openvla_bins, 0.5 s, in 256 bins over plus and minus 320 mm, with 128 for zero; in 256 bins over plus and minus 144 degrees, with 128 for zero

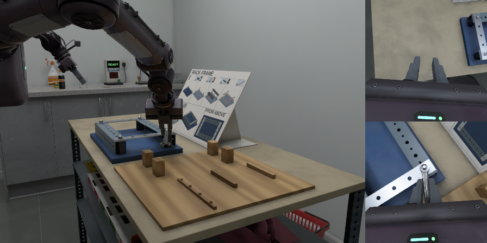R -53 28 966, 2 68 73, 100 -1 -2, 12. L -454 -184 1360, 56 77 32, 27 19 -94, 24. Base. Camera 309, -1 -98 -20

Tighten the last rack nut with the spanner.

122 128 129 128 147 132 0 128 128 128 128 128 128 56 128 128 128
